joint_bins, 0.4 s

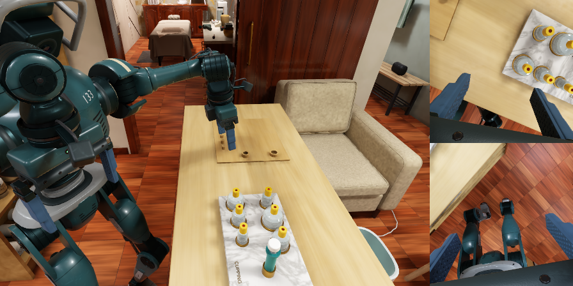R joints 124 42 -89 114 -57 101 -104, 341 -142 331, 0 0 -100, 0 -100 0, 110. L joints 99 58 -79 117 94 -107 104, 408 260 240, 11 11 -99, 71 -70 0, 79. Torso joints 420. Base. Camera 667 -290 637, -39 72 -57, 88 48 0

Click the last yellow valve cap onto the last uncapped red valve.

128 128 128 128 128 128 128 255 142 134 123 145 142 126 141 182 128 128 128 128
